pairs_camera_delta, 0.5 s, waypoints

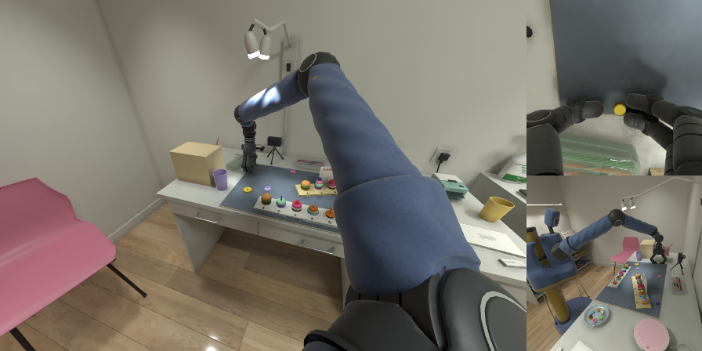R -75 -39 1072, 0 85 52, -31 50 -81, 29, tips 0 -26 158, 15 25 160, -15 25 160. Base. Head -37 31. Camera 534, 0 -85 -52

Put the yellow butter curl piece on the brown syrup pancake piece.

position x=+0 y=+2 z=+1 rotation rx=+0.0 ry=+0.0 rz=+0.1 grip=-9 thumb thumb_x=+0 thumb_y=+4 thumb_z=+0 index index_x=+0 index_y=-4 index_z=+0 middle middle_x=+0 middle_y=-4 middle_z=+0 | base forward=+0 left=+0 turn_left=+0.0 | head pan=+0.2 tilt=+0.1
